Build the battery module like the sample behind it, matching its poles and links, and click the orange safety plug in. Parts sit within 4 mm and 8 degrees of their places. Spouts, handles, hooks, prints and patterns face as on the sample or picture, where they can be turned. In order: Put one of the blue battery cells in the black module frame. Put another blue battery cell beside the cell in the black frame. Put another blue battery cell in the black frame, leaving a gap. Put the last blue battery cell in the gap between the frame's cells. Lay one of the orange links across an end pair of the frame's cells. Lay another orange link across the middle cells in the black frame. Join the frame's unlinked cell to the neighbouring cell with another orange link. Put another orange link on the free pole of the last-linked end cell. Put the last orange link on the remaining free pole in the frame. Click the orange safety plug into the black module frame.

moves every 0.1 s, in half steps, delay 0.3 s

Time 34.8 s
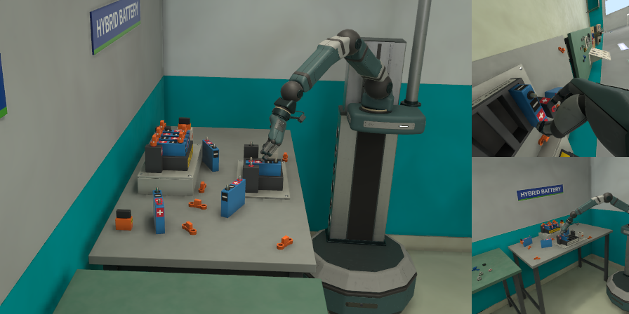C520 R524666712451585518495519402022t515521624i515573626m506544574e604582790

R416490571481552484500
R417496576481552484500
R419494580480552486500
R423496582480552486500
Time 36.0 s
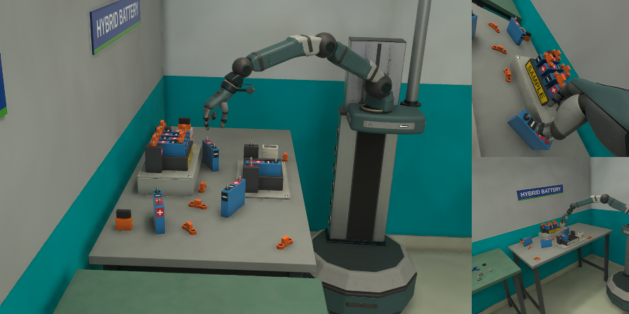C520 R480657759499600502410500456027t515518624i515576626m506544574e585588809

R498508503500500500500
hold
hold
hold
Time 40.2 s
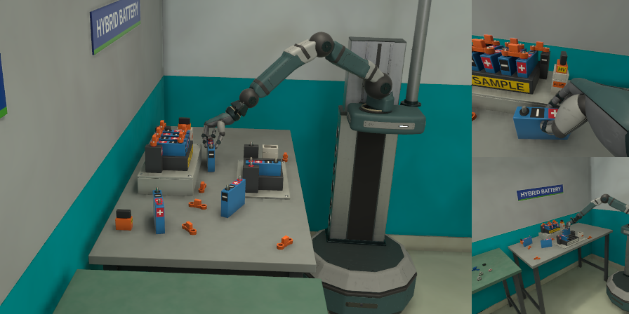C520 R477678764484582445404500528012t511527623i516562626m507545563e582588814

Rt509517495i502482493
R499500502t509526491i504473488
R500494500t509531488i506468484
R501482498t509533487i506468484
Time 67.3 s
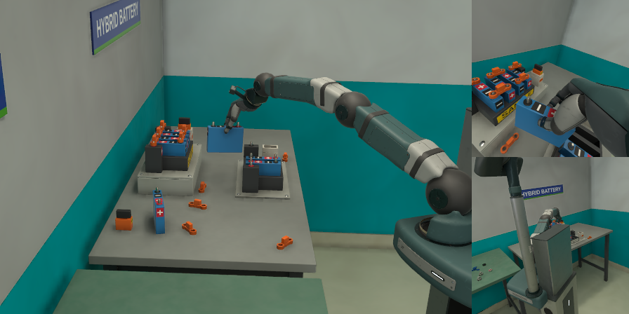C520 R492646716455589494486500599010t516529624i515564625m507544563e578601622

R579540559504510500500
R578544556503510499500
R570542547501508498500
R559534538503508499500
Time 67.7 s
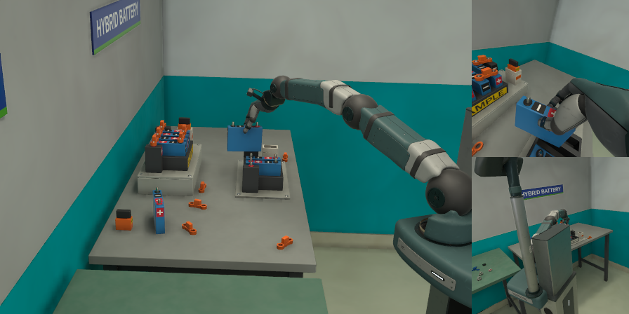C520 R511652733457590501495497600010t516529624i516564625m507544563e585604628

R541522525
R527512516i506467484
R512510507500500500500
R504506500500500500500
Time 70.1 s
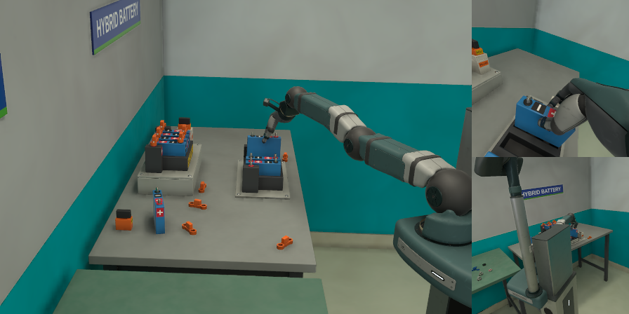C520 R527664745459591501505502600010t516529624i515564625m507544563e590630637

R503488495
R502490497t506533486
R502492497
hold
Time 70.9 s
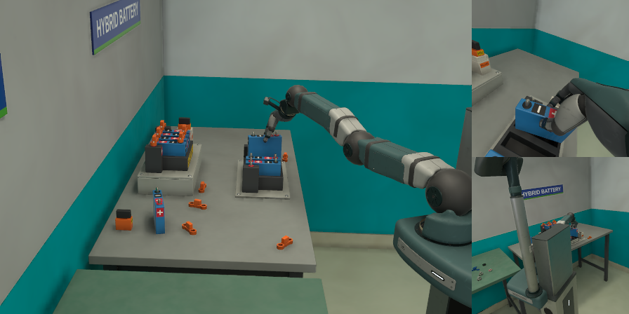C520 R528662744459591500505502600010t513529624i516564625m507544563e590633637

R500490500496506502500t507533486
R503486499495508504500e503450495
R505486496494508506500e503432495
R508484491494510506500e507416488
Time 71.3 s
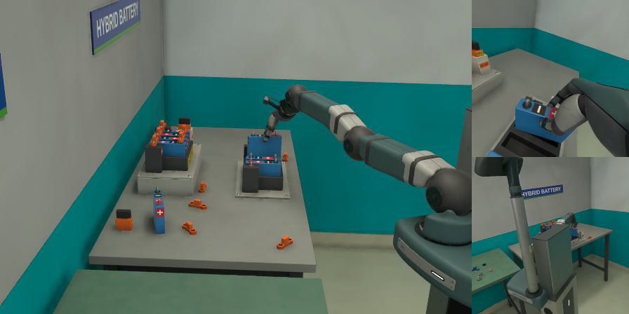C520 R527662744458591500507503600010t513529624i516564625m507544563e590630637

R512484484494510506500
R514484480494508506500
R514488476495508504500
R513492478495506504500
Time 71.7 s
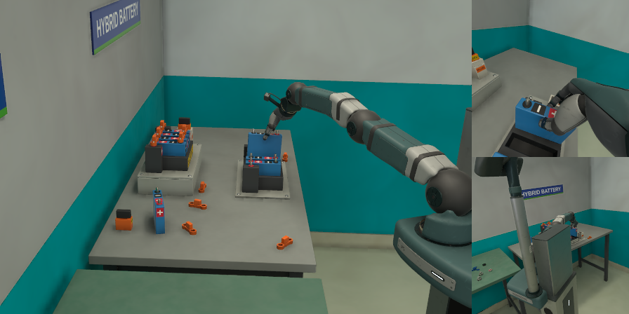C520 R528660743454589499513508599010t514529624i516564625m507544563e591617635

R510492483496504502500
hold
hold
hold
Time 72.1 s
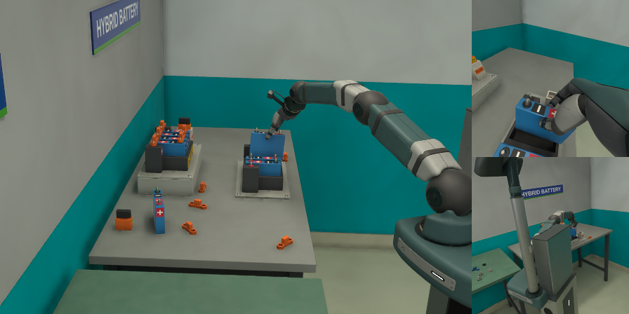C520 R531659739451587498518512598010t514529624i516564625m507544563e593602632

R499496497 B500500499
R498496496 B500500498
R496496495t507533486 B500500496
R494496494 B500500494
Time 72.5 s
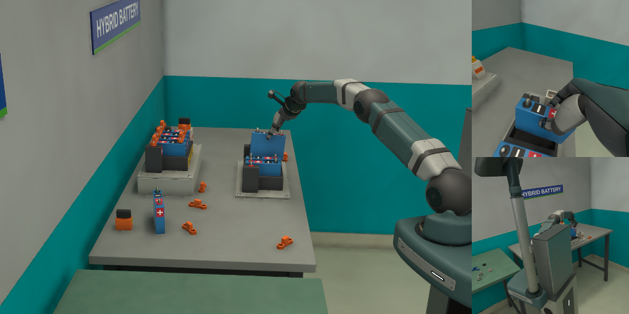C520 R531658738451587498518512598010t514529624i516564625m507544563e593601631

R492494493500498500500 B500500492
R489494491 B501500490
R484494488500498500500 B501500489
R479496485500496500500 B501500487
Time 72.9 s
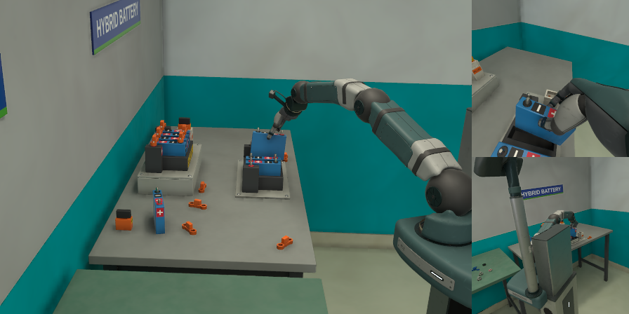C520 R532659739451587498519512597010t516529624i515563625m507544563e593601631

R474496482500496500500 B500500486
R473496479500496500500 B500500484
R468496476500494500500 B501500483
R463496476500494500500 B501500482
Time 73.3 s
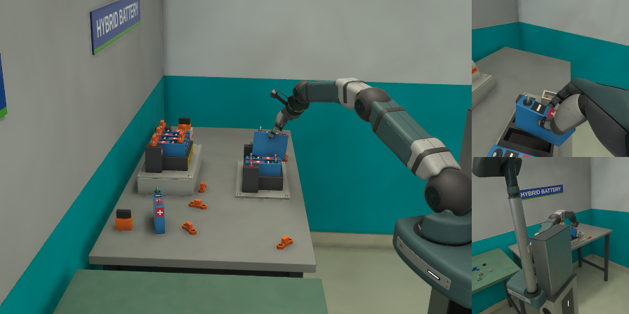C520 R534658740452587499520512597010t517529624i515563625m507544563e594600632

R460496474500494500500 B501500481
R458494473500492500500 B501500479
R456494469500492500500 B501500478
R452496467500492500500 B501500478
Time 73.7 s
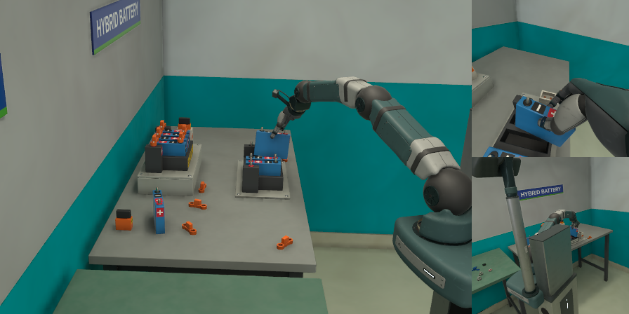C520 R535659741452587499521512597010t517529624i515563625m507544563e594599632

R450496467499492502500 B501500477
R448496466499492502500 B501500476
R446496465500490500500 B501500475
R446494463500490500500 B501500476
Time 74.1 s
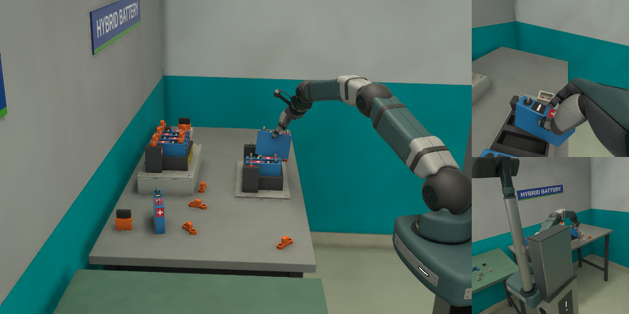C520 R537658742452588500522512597010t517529624i515563625m507544563e595597633

R443494463500490500500 B501500476
R441496462500490500500 B501500475
R443496463499490502500 B501500475
R444496462499490502500 B501500476
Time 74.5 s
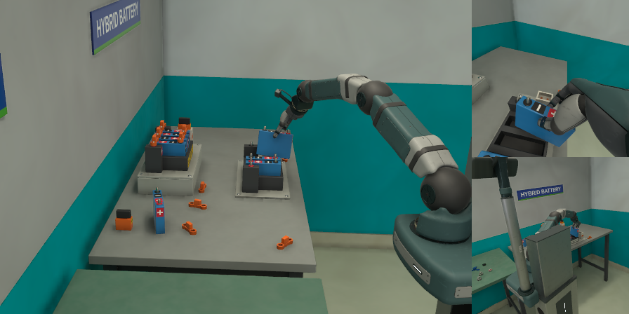C520 R538658742452588500522512597010t517529624i515563625m507544563e595596633

R442494460499490502500t503533486 B501500476
R441496462500490500500 B501500477
R443494463502490501500 B501500477
R444496464500490500500 B501500478
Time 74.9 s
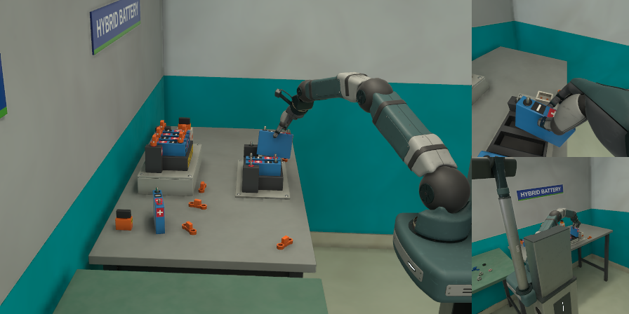C520 R538659742452588500522513597010t517529625i515563625m507544563e595594634

R446496465499492502500 B501500479
R448496466499492502500 B501500481
R450494467500492500500 B501500482
R451494468500490500500 B501500483
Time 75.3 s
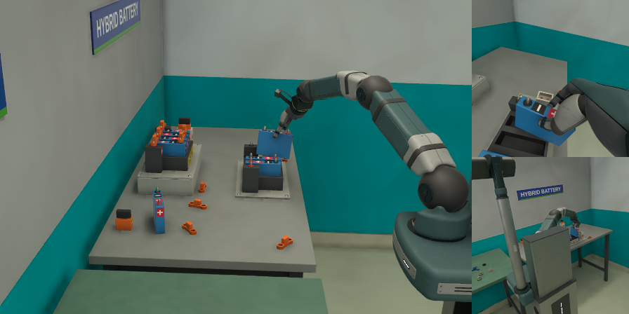C520 R537658742452588500522512597010t516529624i515563625m507544563e595592634

R456496471500492500500 B500500484
R460496474499494502500 B500500485
R462494475499494502500 B501500487
R463496476500494500500 B501500489
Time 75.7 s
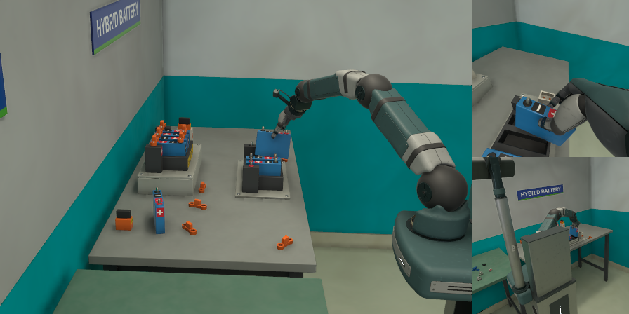C520 R536658741452588499521512597010t516529624i515563625m507544563e594591634

R467498478500494500500 B500500490
R475496480500494500500 B500500492
R477494484 B500500494
R478496487500496500500 B500500496
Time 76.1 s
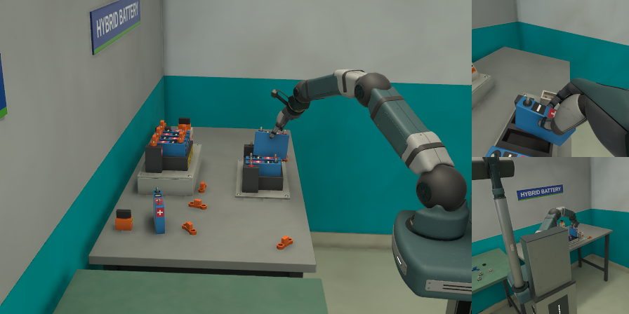C520 R534659740452587499520512597010t516529624i515563625m507544563e593590634

R484496488
R489494491
R491494492
R492496493500498500500
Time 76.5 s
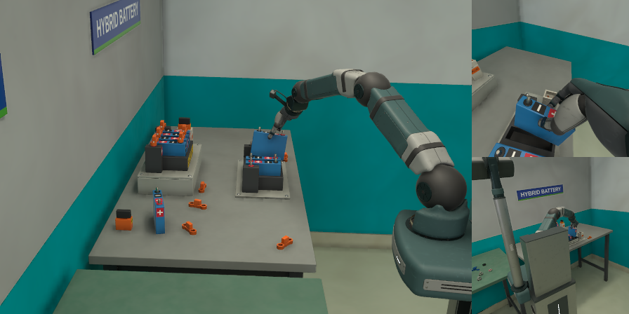C520 R532659739452588498519512597010t516529624i515563625m507544563e593590633

hold
hold
hold
R494478513502494497500
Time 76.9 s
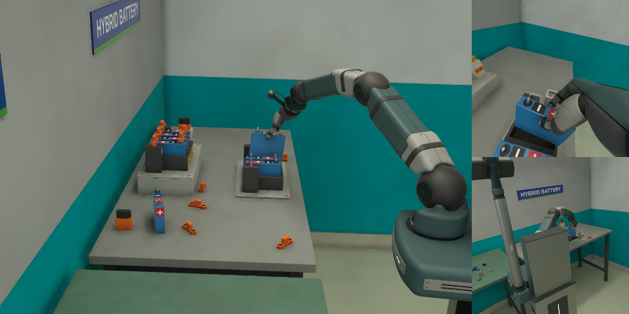C520 R531658738452588498518512598010t516529624i515563625m507544563e592589633

R488458528506490494500
R484450535509488493500
R484456530507488492500
R491474515505492496500
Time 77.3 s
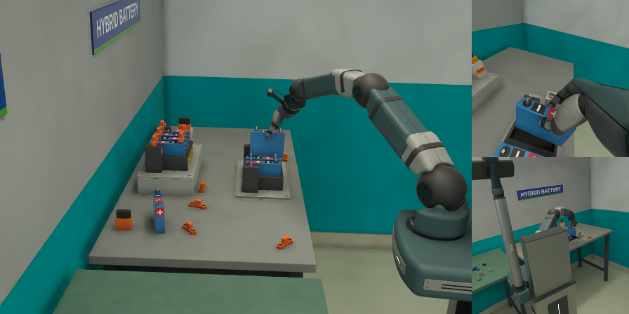C520 R530657739453588498517512598010t516529624i515563625m507544563e592591633

R497494505
hold
hold
hold
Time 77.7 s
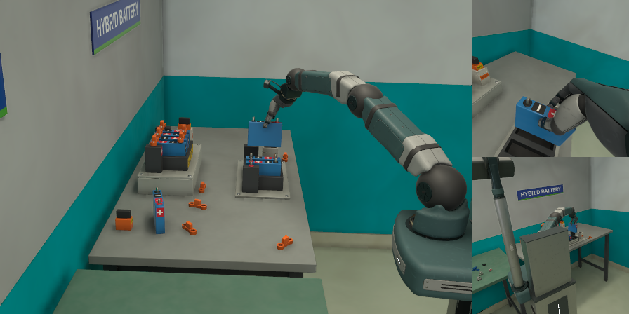C520 R528650745457590498509506599010t516529624i515563625m507544563e590599637

hold
R501496498
hold
hold
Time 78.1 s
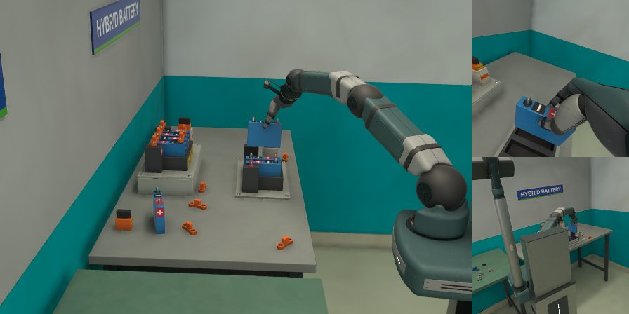C520 R528650745457590498509506599010t516529624i515563625m507544563e590599637

hold
R502522497502500501500
R500546496503500502500
R500550496503500502500
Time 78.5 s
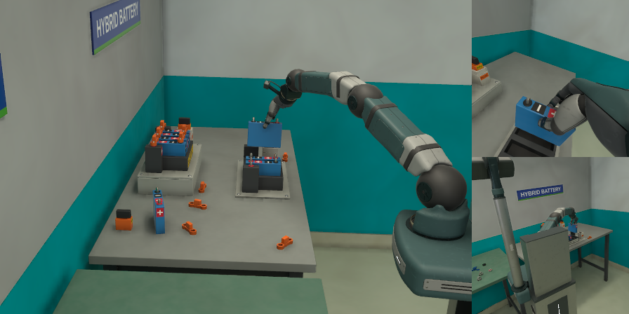C520 R528650745457590498509506599010t516529624i515563625m507544563e590599637

R499536497
R502524497502500501500
R501514498
hold
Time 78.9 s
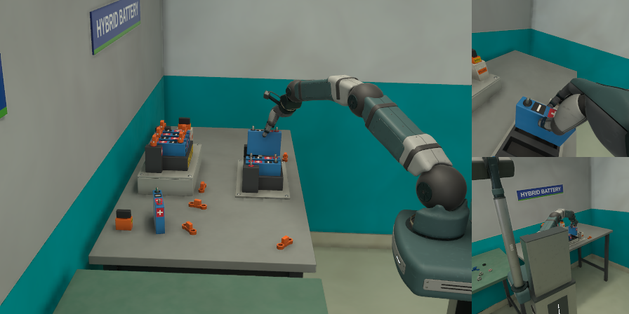C520 R528659745456590500509504599010t516529624i515563625m507544563e590598637

hold
hold
R499498497502500501500
R498502499
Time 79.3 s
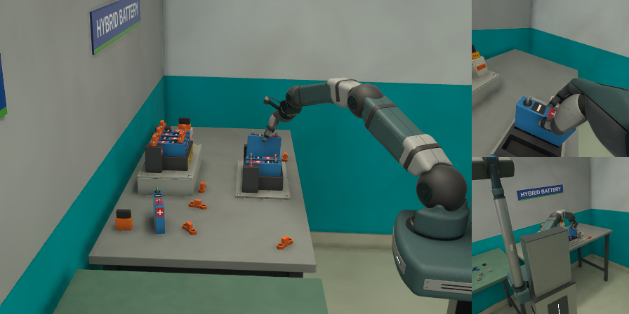C520 R528663745456590501509504600010t516529624i515563625m507544563e590599637

R498506499502500501500
R500510500
R501512498
R501512498
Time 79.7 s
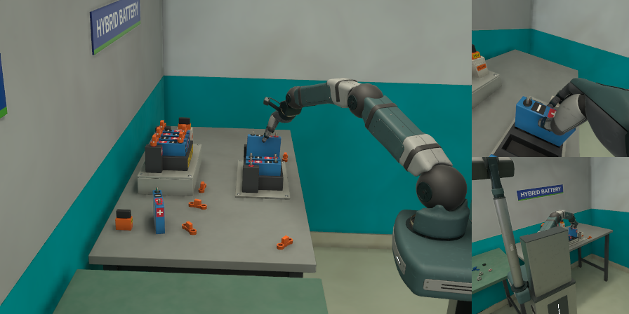C520 R527663745456590501509503600010t516529624i515563625m507544563e590599637

hold
hold
hold
R499508495
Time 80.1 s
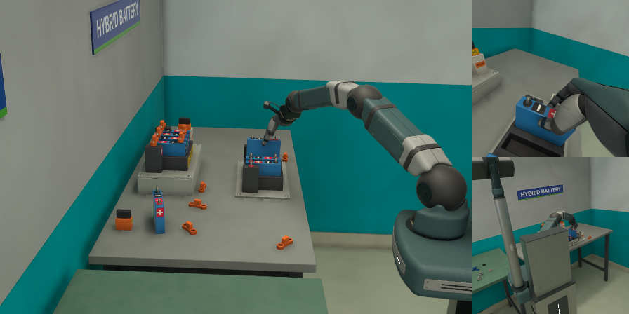C520 R527667745455590502509503600010t516529624i515563625m507544563e589600637

R498520492
R497528493
R499530495
R499526495
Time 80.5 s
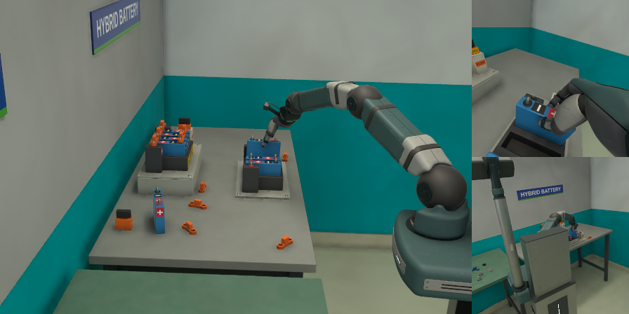C520 R527668744455589502509503600010t516529624i515563625m507544563e589600637

R498516496
R498510496
R499506497
R499502497
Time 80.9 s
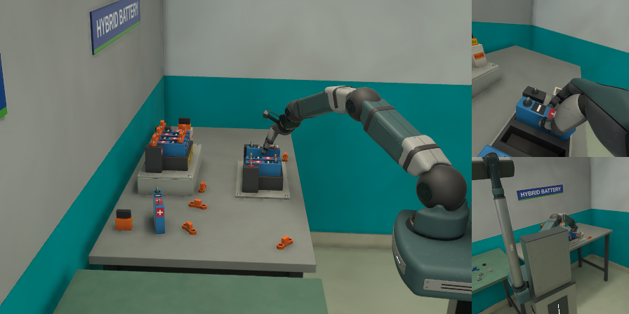C520 R527675744455589502509502600010t515529624i515563625m507544563e589602638

hold
hold
R498502496t502517495i503482494
Rt499500500i500500501
Rt500498500i500502500
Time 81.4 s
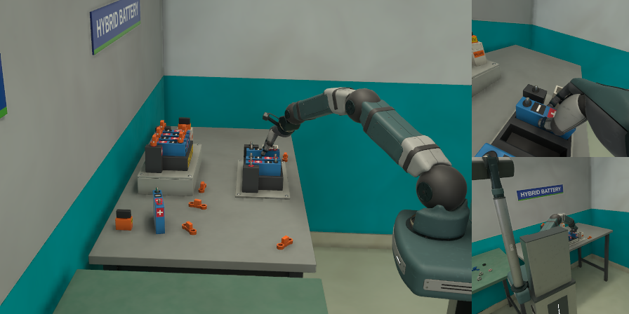C520 R527676744455589502509502600010t516529624i516563625m507544563e589603638

Rt500497500i500504500
Rt500497499i500504499
hold
R500498500500500500500t500498500i500501500m500499502
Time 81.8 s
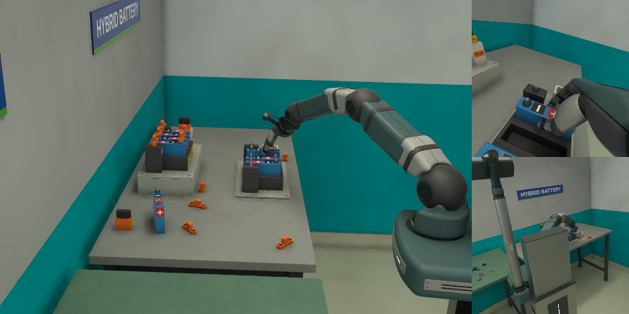C520 R527676744455589502509502600014t516526625i516565626m507544563e589603638

Rt500499500m500499506
Rt500501500
Rm500500506
R500494500m500500503
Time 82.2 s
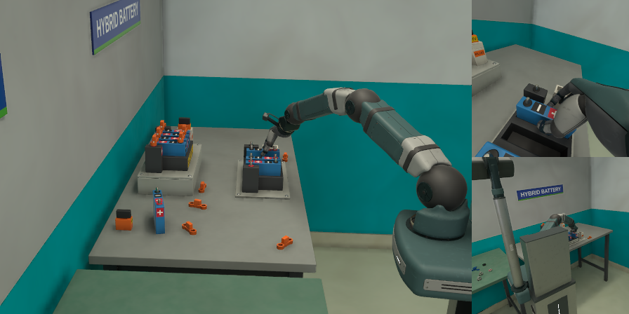C520 R527676743455589502509503600018t515523624i516569625m507544564e588603638

R500486500m500500502
R497468498i499500500m500500502
R493448496501498498500m500500502
R477436484503490495500t500494500i500507500m500500502
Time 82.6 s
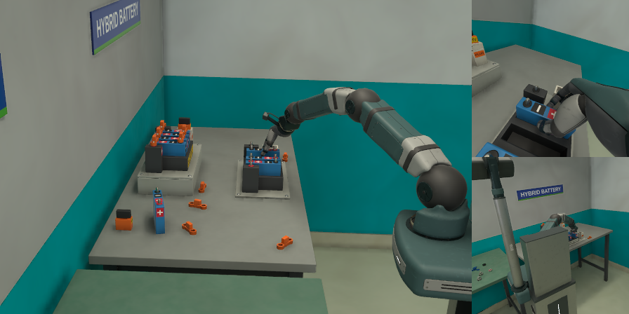C520 R527675743455589502509503600017t516524624i516569626m507543571e589602638

R449436465506478490500i500507500m500500502
R426448448509468485500
R412466437511462481500
R408478431511460481500
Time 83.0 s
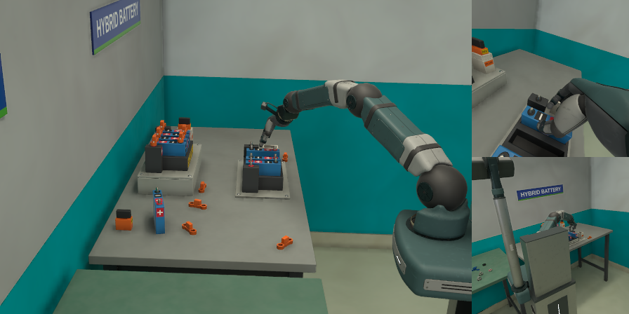C520 R523664741457590501504501600021t515522624i515572626m507543573e588598636

R407484425514458480500
R411486423516458481500
R412486421515458483500
R416486419515458483500
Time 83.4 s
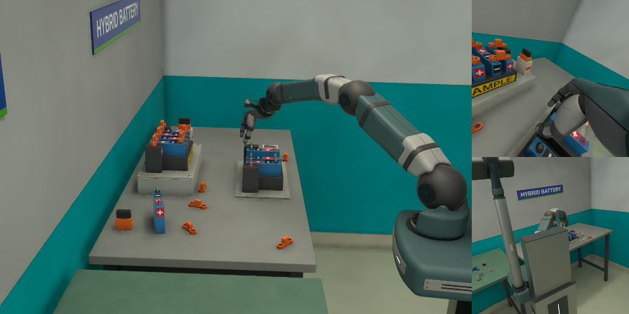C520 R505658728470595498475494597026t515519624i515576626m507543574e582595631

R416484415515458483500
R421484410516458484500
R423486407518458485500
R427492407518458485500
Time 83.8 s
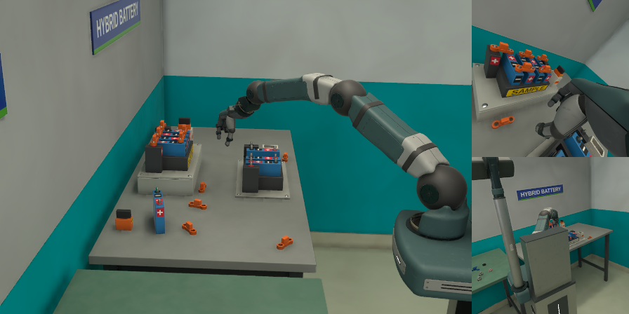C520 R490655714482598502449489585026t515519624i515576626m507543574e575594624

R428498406518458485500
R432506400518458485500
R435512398517458487500
R440518398519458488500
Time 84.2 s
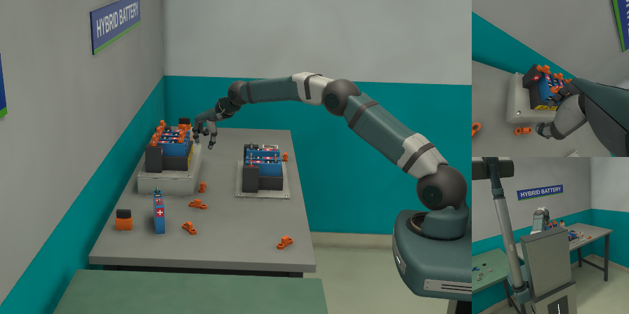C520 R472652693493599512421487560026t515519624i515576626m507543574e568592616

R442520398521458489500
R448522396521458489500
R450522393521458489500
R453522392521458489500
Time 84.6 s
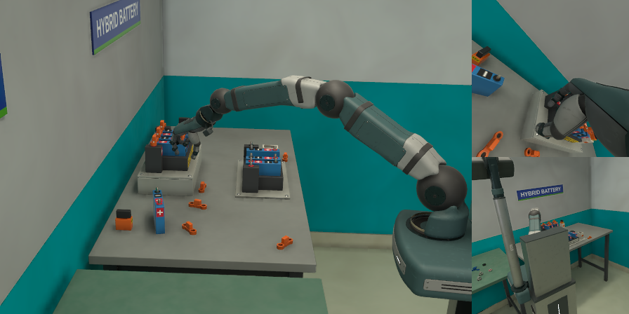C520 R460655675497597523407489534026t515519624i515576626m507543574e563591608

R458522391522458490500
R466520405519464492500
R476514427515474495500
R484512453509484496500
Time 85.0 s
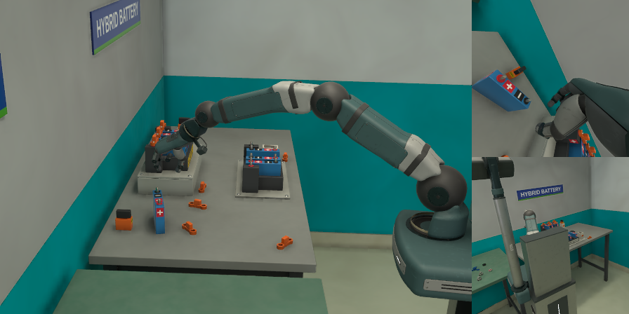C520 R448660651495592539400495498026t515519624i515576626m507543574e558590599

R492512479
R497510493500498500500
hold
hold
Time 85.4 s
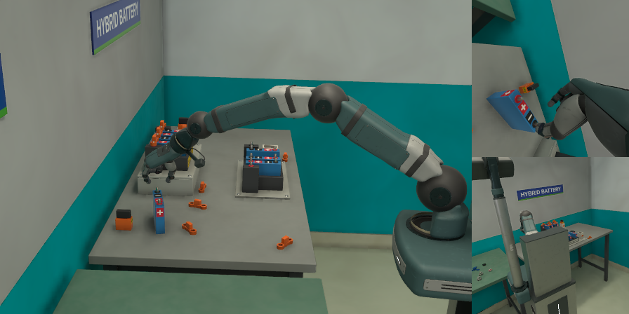C520 R444663638491588546402500480026t515519624i515576626m507543574e556589593

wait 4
R501502503
hold
hold
R500500500500500500500
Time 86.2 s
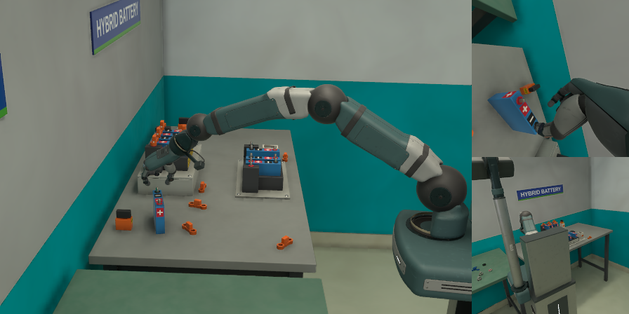C520 R443664638491588546402500480026t515519624i515576626m507543574e555590593

hold
R500502500
R499518502
R499536502
R499548502
R499548502
